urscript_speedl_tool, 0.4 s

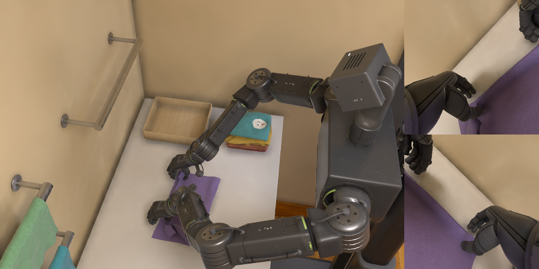R -84 1297 944, 0 100 1, -98 0 20, 27, tips 13 19 105, 18 59 106, 3 59 105, -11 59 102, -23 61 92. L -136 1295 770, 0 100 0, 96 0 -29, 27, tips 13 -19 104, 18 -59 105, 3 -59 106, -10 -59 102, -23 -61 92. Base. Camera 2121, 0 75 67, 100 0 0

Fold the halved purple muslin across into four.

speedl(in_tool([0.001, 0.004, -0.043, 0.00, 0.00, -0.13]), a=5) # right
rq_move(172) # right
set_thumb([0.000, 0.000, 0.000]) # right
set_index([0.000, 0.000, 0.000]) # right
set_middle([0.000, 0.000, 0.000]) # right
set_ring([0.000, 0.000, 0.000]) # right
set_little([0.000, 0.000, 0.000]) # right
speedl(in_tool([-0.007, -0.003, -0.042, 0.00, 0.00, 0.06]), a=5) # left
rq_move(168) # left
set_thumb([0.000, 0.000, 0.000]) # left
set_index([0.000, 0.000, 0.000]) # left
set_middle([0.000, 0.000, 0.000]) # left
set_ring([0.000, 0.000, 0.000]) # left
set_little([0.000, 0.000, 0.000]) # left
set_base([0.000, 0.000, 0.000])
